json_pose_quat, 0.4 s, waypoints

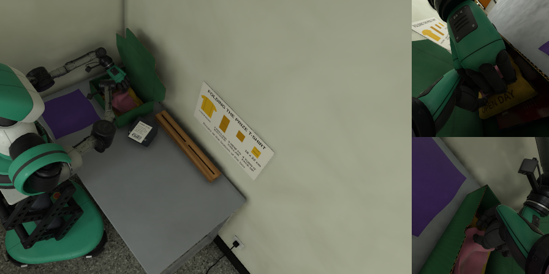R 532 211 82, 29 -11 -95, 11 99 -8, 22, tips 15 28 125, 21 65 125, 4 65 126, -12 66 122, -27 68 109. L 611 221 82, 23 -16 -96, -6 98 -18, 21, tips 15 -29 125, 21 -65 125, 4 -65 125, -13 -65 121, -27 -67 109. Base. Camera -45 -828 1534, 48 30 -82, 74 -64 19
{"right": {"position": [0.532, 0.211, 0.082], "rotation": [0.147, 0.049, 0.987, -0.050], "gripper": 0.022, "thumb": [0.015, 0.028, 0.125], "index": [0.021, 0.065, 0.125], "middle": [0.004, 0.065, 0.126], "ring": [-0.012, 0.066, 0.122], "little": [-0.027, 0.068, 0.109]}, "left": {"position": [0.611, 0.221, 0.082], "rotation": [0.115, -0.041, 0.989, -0.085], "gripper": 0.021, "thumb": [0.015, -0.029, 0.125], "index": [0.021, -0.065, 0.125], "middle": [0.004, -0.065, 0.125], "ring": [-0.013, -0.065, 0.121], "little": [-0.027, -0.067, 0.109]}, "base": [0.000, 0.000, 0.000]}

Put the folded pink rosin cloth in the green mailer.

{"right": {"position": [0.529, 0.193, 0.134], "rotation": [0.124, 0.056, 0.990, -0.027], "gripper": 0.028, "thumb": [0.015, 0.025, 0.125], "index": [0.021, 0.069, 0.125], "middle": [0.004, 0.068, 0.126], "ring": [-0.012, 0.069, 0.122], "little": [-0.027, 0.071, 0.109]}, "left": {"position": [0.615, 0.206, 0.135], "rotation": [0.112, -0.053, 0.991, -0.045], "gripper": 0.028, "thumb": [0.015, -0.025, 0.125], "index": [0.021, -0.068, 0.125], "middle": [0.004, -0.068, 0.125], "ring": [-0.013, -0.069, 0.121], "little": [-0.027, -0.071, 0.109]}}
